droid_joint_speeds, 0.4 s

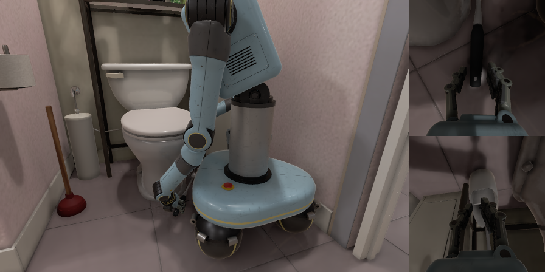R joints -7 31 96 3 -57 85, 295 -498 164, 13 -36 -92, 93 36 -1, 20. L joints 28 -11 35 33 -47 63, 317 -12 23, -8 -57 -82, -100 6 6, 46. Torso joints 20. Camera 56 823 700, 15 -93 -33, -99 -16 0

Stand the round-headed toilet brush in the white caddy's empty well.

[0.00, 0.00, 0.00, 0.00, 0.00, 0.00, 0.81, 0.14, 0.02, -0.28, 0.13, 0.10, -0.13, 0.56, 0.000]
